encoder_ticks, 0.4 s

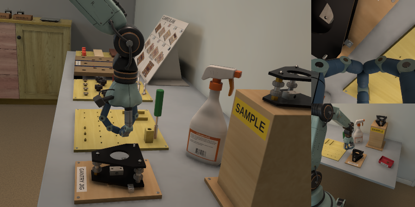R joints 13 20 102 4 48 -106, 450 -107 75, -1 0 -100, -1 100 0, 2, tips 0 -9 132, 8 4 132, -8 4 132. Torso joints 156. Base. Camera 204 -803 440, 41 84 -34, 91 -40 10
2197,2270,3214,2090,2589,841,2,0,-9,132,8,4,132,-8,4,132,156,0,0,2048

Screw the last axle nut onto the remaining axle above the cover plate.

2250,2290,3144,2098,2640,344,0,0,-6,130,3,1,128,-3,2,128,156,0,0,2048
